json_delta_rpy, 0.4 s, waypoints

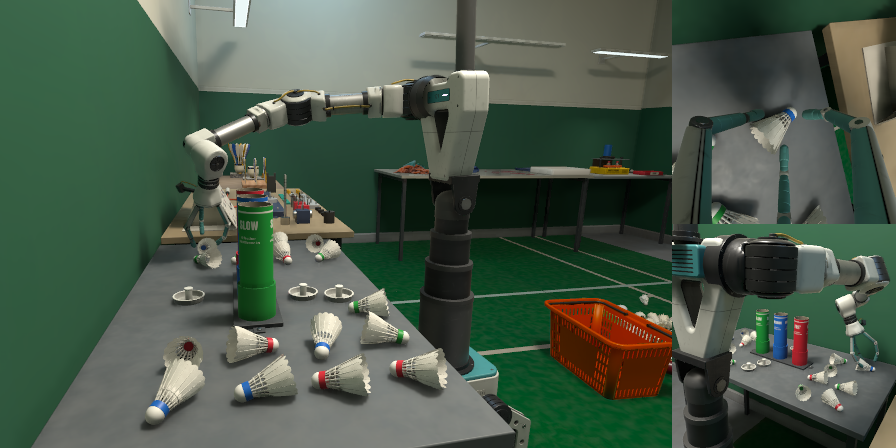R 712 -289 48, 8 -43 -90, -77 -60 22, 66, tips 0 -41 199, 33 19 199, -34 20 199. Base. Camera 719 1105 374, -30 -93 -20, -95 30 2

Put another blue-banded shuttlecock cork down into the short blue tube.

{"arm": {"position": {"x": 0.4, "y": -0.4, "z": -24.2}, "rotation": {"roll": 0.0, "pitch": -0.2, "yaw": -0.4}, "grip": 0.41, "thumb": {"thumb_x": 0.0, "thumb_y": -1.0, "thumb_z": 0.3}, "index": {"index_x": 2.4, "index_y": 1.4, "index_z": 0.6}, "middle": {"middle_x": -2.2, "middle_y": 1.2, "middle_z": 0.6}}}
